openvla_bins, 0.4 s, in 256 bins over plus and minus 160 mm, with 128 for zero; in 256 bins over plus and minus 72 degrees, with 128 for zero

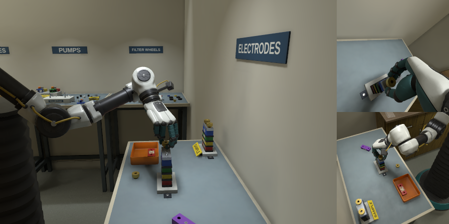R -8 100 765, 0 96 26, 62 20 -76, 26, tips 15 25 124, 25 66 126, 6 65 125, -10 43 56, -22 42 51. Base. Camera 432, 0 -97 -26

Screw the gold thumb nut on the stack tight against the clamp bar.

128 127 128 127 55 108 75 128 129 128 127 129 128 128 130 128 128 126 133 128 127 133 128 128 128
